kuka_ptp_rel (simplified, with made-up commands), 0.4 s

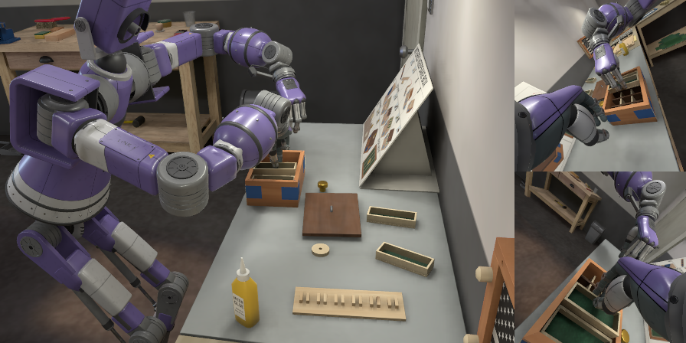R joints 101 22 -72 97 90 -65 -27, 460 86 941, 2 6 -100, -8 99 6, 0, tips 15 39 124, 24 53 125, 6 53 125, -10 43 56. L joints 127 78 -101 110 119 -47 -40, 477 239 973, 8 -15 -99, -49 85 -17, 14, tips 15 -32 125, 24 -61 125, 7 -61 125, -10 -40 66. Torso joints 398. Base. Camera 688 -1031 1507, -22 86 -46, 98 21 -6

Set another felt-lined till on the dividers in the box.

R: PTP_REL {A1 -1.40, A2 -0.28, A3 -0.17, A4 -2.08, A5 1.05, A6 -0.18, A7 -1.79}
